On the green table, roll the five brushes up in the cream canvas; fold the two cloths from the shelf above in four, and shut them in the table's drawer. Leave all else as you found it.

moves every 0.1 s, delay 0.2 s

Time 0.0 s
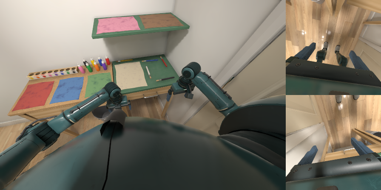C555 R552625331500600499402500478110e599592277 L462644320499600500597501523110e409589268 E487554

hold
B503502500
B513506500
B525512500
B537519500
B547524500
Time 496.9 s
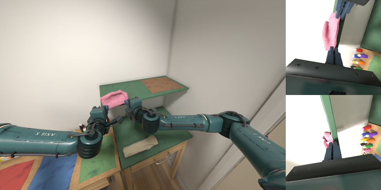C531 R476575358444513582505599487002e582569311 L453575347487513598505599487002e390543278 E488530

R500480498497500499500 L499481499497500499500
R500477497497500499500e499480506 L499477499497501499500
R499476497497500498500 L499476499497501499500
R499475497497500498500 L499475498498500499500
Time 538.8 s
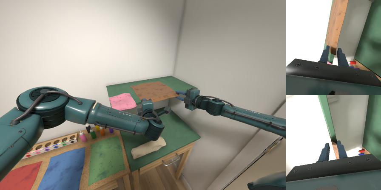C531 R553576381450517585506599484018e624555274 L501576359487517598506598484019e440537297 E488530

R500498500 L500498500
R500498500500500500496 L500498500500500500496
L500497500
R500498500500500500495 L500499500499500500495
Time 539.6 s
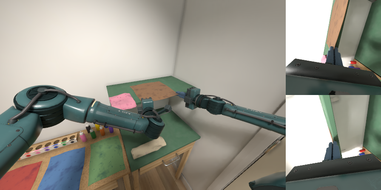C531 R553574381450517585506599484002e624554274 L501575359487518598507598483002e439536297 E488530

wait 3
R501498499 L500497500
R501496499 L500495499
R500491498499500499500 L500491499499500500500e499491499
R500487498498500499500 L501488499498500499500
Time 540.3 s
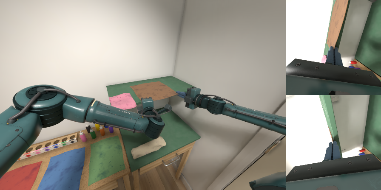C531 R553574381450517585506599484002e625553274 L501574359487517598507598483002e439536297 E488530

R501485498498500499500 L501486499
R501486497498500499500 L501486498498499499500
R501486497498500499500 L501485498
R501485497498500499500 L501485498498500499500
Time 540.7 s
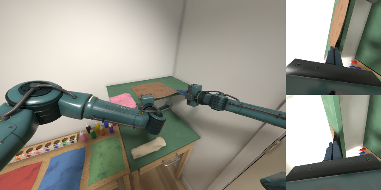C531 R554569380451519585507598482002e625550274 L501569359487520597508598481002e439533296 E488530

R501484498497500499500 L501484498498500499500
R500482498497500498500 L501483499498500499500
R501481497497500498500 L501481498497500499500
R501479496497500499500 L501479497497500499500e497485496
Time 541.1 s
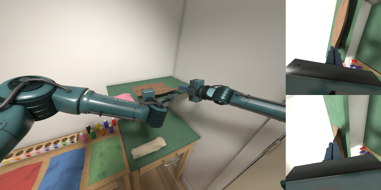C531 R554561379451524584509597478002e626545272 L502562358487523596509597478002e437528295 E488530

R501477496497500499500 L501477496497500499500
R501476497497500499500e499492499 L501476496497500499500
R501476497497500499500 L501476497496500498500
R501476497496500498500 L502477497496500498500
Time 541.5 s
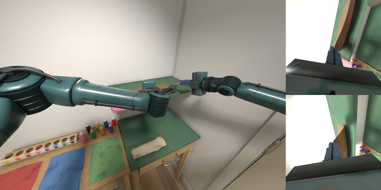C531 R554553378452528583511596474002e626544272 L502553357487527595510596474002e436524294 E488530

R501477496496500498500 L502477497496500499500
R501476496496500499500 L501476497497500499500
R501476497497500499500 L501476497497500499500
R501476497497500499500 L501477497497500498500
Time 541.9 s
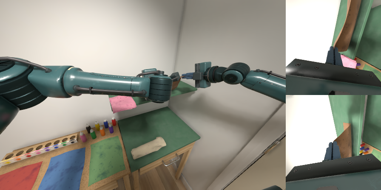C531 R555542376452534581513594468002e625541273 L502542355488533594513594469002e435518292 E488530

R501477497497500498500 L501477497497500498500
R502477497496500498500 L501477497497500499500
R501477498496500499500 L501477497496500499500
R501477498496500499500 L501477497496500499500
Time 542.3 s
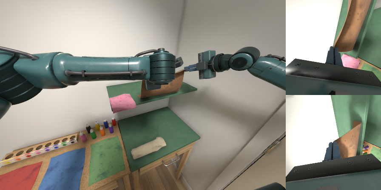C531 R555533375453538580515592465002e625540275 L503534354489537592515592465002e435515291 E488530

R501478498497500499500 L501478497496500499500e503488494
R501477498497500498500e495488506 L501478498497500498500e503488493
R501477497497500498500 L502477498497500498500
R501477497496500499500 L502477497497500499500
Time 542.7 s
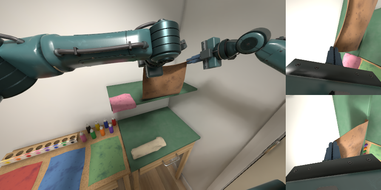C531 R556524374453543577516590460002e623536278 L503524353489542590516590460002e436511289 E488530

R501479498496500499500 L501478497497500499500
R501480498497500499500 L501480498497500499500
R501485498498500499500 L501485498497500499500
R500490499499500499500 L501490499
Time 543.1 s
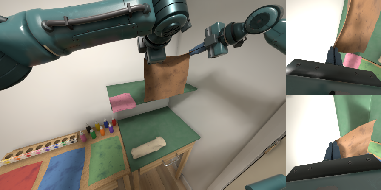C531 R556514373454548575518588456002e620530282 L504514352490546588518588456002e438506287 E488530

R500495500 L500495500
hold
hold
hold
